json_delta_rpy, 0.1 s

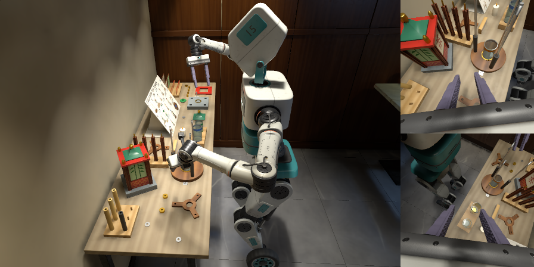R 359 -279 368, -17 47 -87, 94 35 0, 66. L 457 261 195, 30 -52 -80, -87 -49 0, 37. Base. Camera 278 1254 1060, 6 -83 -56, -100 -5 -3

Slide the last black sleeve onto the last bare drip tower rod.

{"left": {"position": {"x": 13.1, "y": 14.6, "z": -1.9}, "rotation": {"roll": 0.3, "pitch": 0.4, "yaw": 3.9}, "grip": 0.30}}
